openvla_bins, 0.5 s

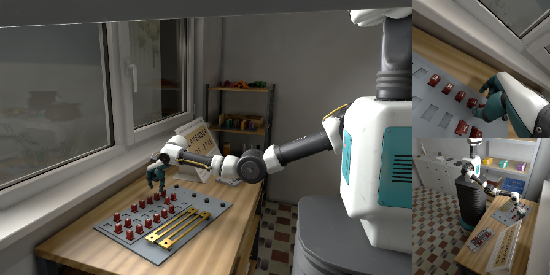R -211 210 1091, -1 97 24, -82 -15 56, 23, tips 15 20 125, 15 73 126, 6 43 74, -10 40 66, -21 39 59. Base. Camera 544, 2 -97 -25

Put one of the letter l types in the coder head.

128 134 130 128 128 128 56 128 131 128 128 126 128 128 128 128 128 128 128 128 128 128 128 128 128
